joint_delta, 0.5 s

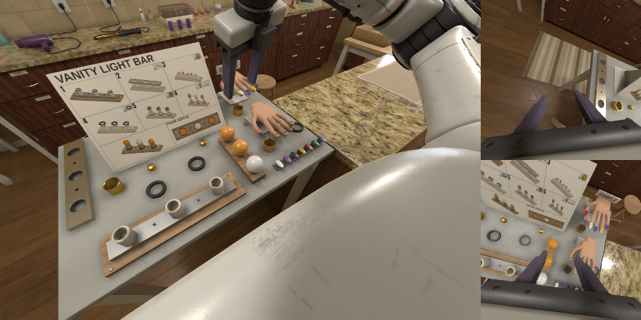R joints 101 53 -74 110 -94 104 43, 487 -262 1109, 34 -7 -94, 17 -98 13, 70. L joints 35 87 -25 97 -86 71 34, 497 484 1015, 48 -16 -86, 35 -86 36, 70. Torso joints 369. Base. Head -32 52. Camera 134 -40 1331, 53 -33 -78, -53 -85 0

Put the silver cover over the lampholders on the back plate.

R498499502500499501500500 L760273257389407553527500 B500500500
